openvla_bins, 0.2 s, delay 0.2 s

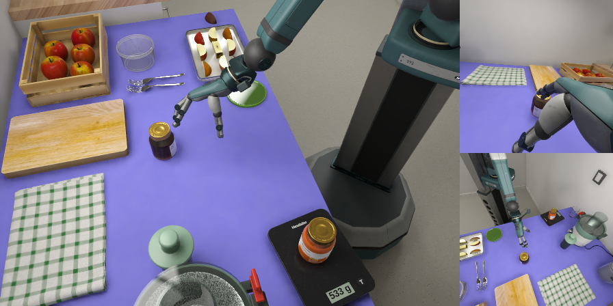R -81 -64 893, -18 91 37, -96 -25 14, 96, tips 15 -12 123, 21 106 124, 4 106 125. Camera 809, -1 -61 -79

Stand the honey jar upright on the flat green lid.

111 116 139 127 131 133 255 128 128 128 128 128 128 128 128 128
